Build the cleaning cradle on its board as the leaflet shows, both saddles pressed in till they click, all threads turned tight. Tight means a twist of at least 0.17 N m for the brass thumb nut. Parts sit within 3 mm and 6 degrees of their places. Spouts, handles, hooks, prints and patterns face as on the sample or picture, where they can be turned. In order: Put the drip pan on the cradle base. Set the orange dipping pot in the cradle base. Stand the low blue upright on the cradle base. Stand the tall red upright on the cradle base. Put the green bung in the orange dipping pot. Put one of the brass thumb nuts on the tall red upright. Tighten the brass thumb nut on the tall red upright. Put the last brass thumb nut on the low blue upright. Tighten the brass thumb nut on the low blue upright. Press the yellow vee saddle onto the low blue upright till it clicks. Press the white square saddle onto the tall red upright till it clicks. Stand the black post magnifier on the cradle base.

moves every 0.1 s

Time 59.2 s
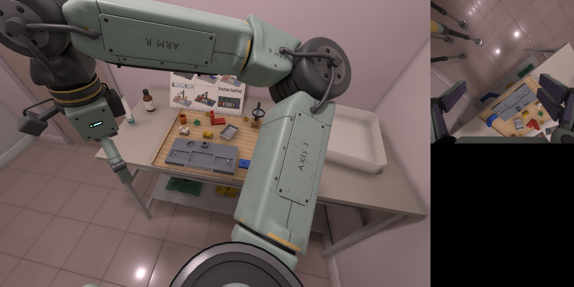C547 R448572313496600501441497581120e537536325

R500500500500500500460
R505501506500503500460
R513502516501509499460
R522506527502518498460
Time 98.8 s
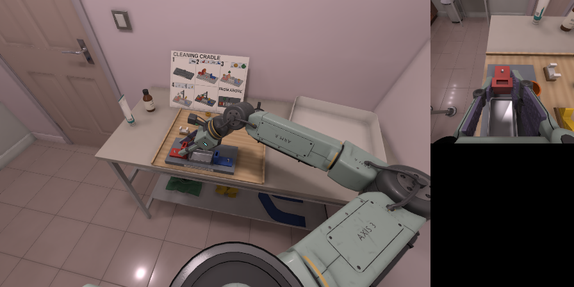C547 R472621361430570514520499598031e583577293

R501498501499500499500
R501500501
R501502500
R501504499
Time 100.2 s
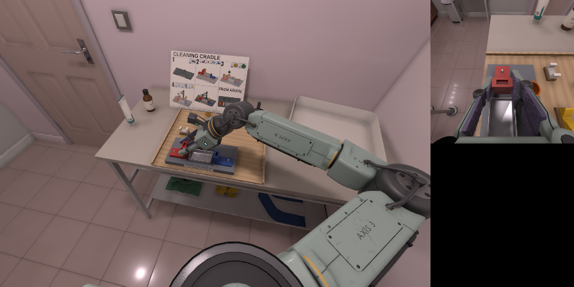C547 R472621361431571514520500598031e583577293

R500502500
R500504500
R500500500
hold
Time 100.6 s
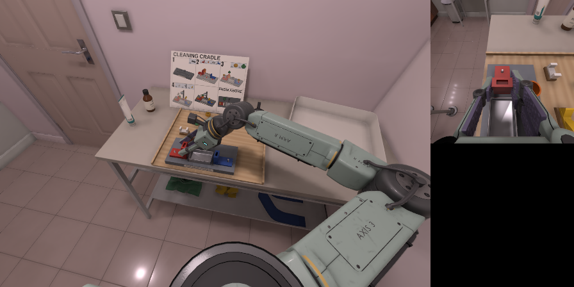C547 R472621362431571514520500598031e583577293

hold
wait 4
R499499500
hold
R499500500
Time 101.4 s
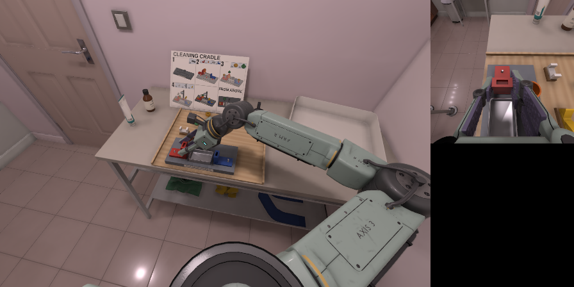C547 R472620361431571514520500598031e583577294

R500502500
R500504500
R500500500
hold
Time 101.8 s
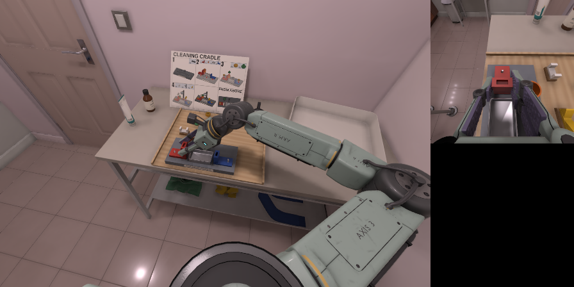C547 R472621362431571514520500598031e583577294

hold
hold
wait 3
R500499500
R500498501
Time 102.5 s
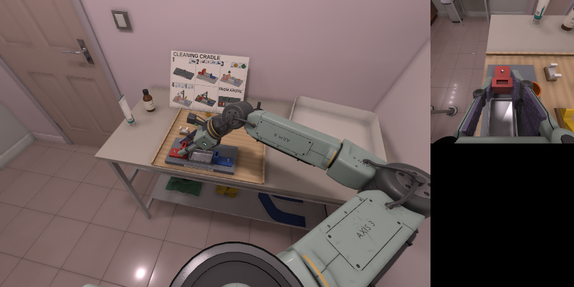C547 R472621361431571514520500598031e583577294

R501499501
R501502500
R500504500
R500504500
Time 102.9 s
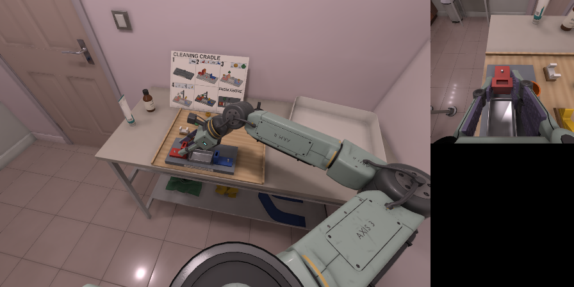C547 R472621362431571514520499598031e583577294

R500500500
hold
hold
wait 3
R500499500
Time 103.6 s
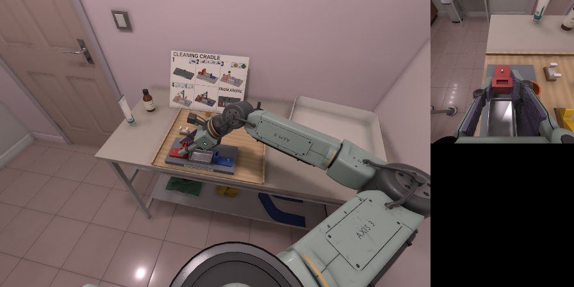C547 R472621362431571514520500598031e583577294

R500498500
R500498500501500500500
R500501500
R500503500
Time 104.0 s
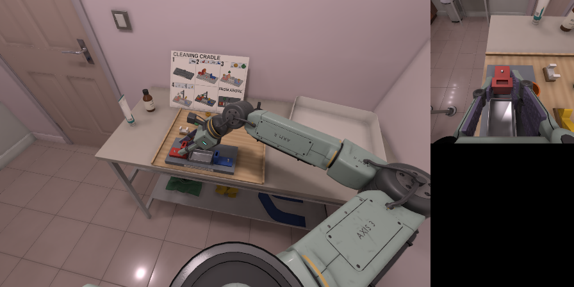C547 R472621362431571514520499598031e583577294

R500504500
R500505500
R500500500
hold
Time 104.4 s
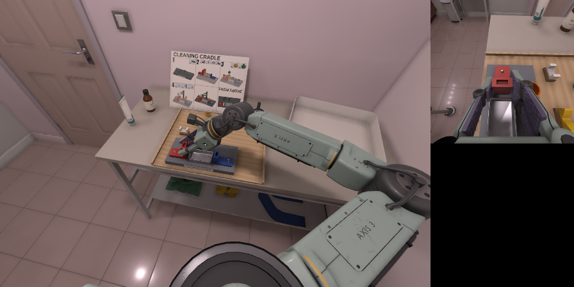C547 R472621362431571515519498598031e583577293

hold
hold
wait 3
R500499499
R500499498499500501500
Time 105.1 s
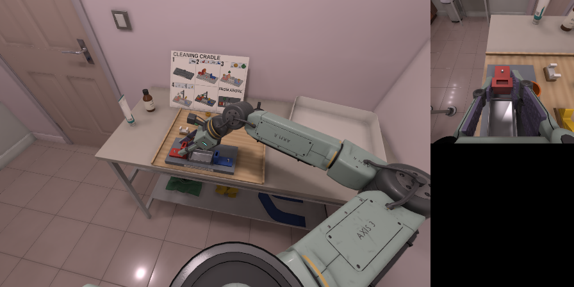C547 R472621361431571514520499598031e583577293

R500501499
R500503499
R500500500
hold
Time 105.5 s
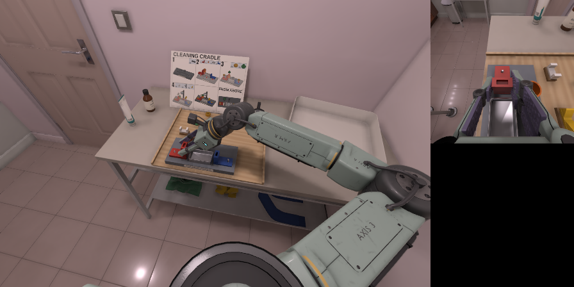C547 R472621361430570514520500598031e583577293

hold
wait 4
R500499499
R500498499500499499500
R500499499
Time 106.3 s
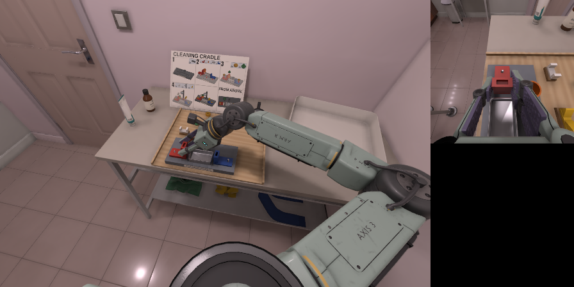C547 R472620361431571514520500598031e583577293

R499502499
R500505499
R500505499
R500500499500500500500
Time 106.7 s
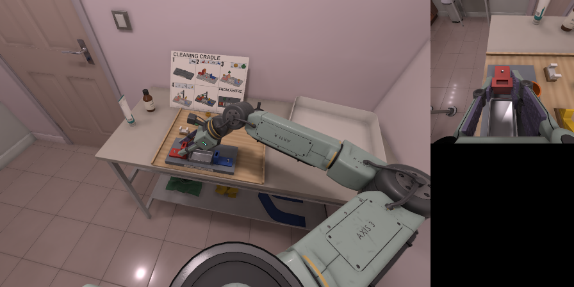C547 R472621362430570514519499598031e583577293

hold
hold
hold
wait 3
R499498501499500500500
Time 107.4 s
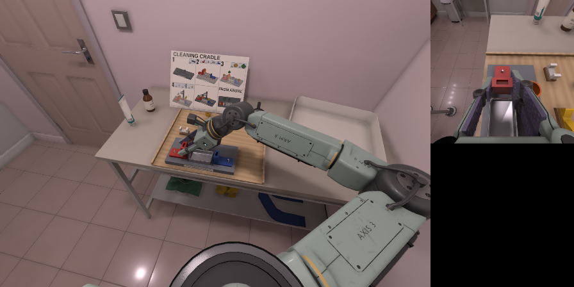C547 R472621361431571515520499598031e583577293

R499499501
R500501501
R500504501
R500505501
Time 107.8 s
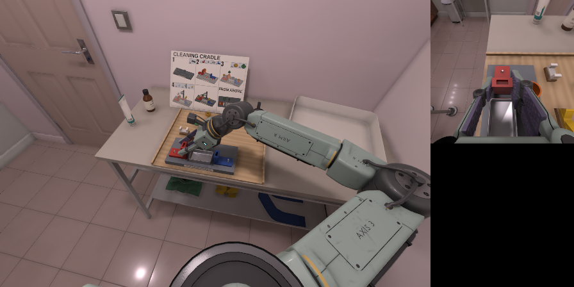C547 R472621362430570514519500598031e583577294

R500500500500500500500
hold
hold
hold
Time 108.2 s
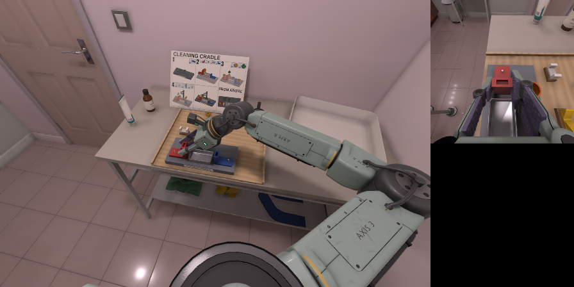C547 R472621362430571514519500598031e583577294

hold
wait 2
R500499501
R500498501
R500500501
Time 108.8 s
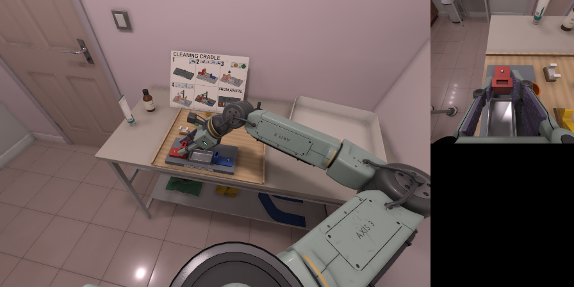C547 R472620362431571514519500598031e583577294

R500503500
R500504500
R500500500
hold
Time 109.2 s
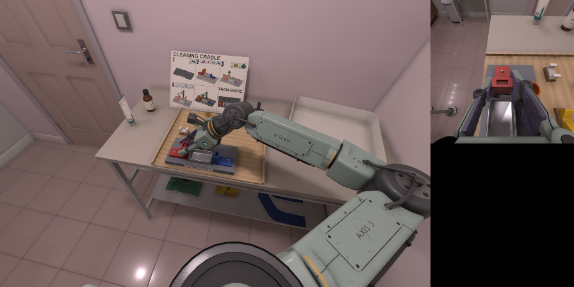C547 R472621362430570514519500598031e583577294

hold
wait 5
R500501499
R500502498
hold
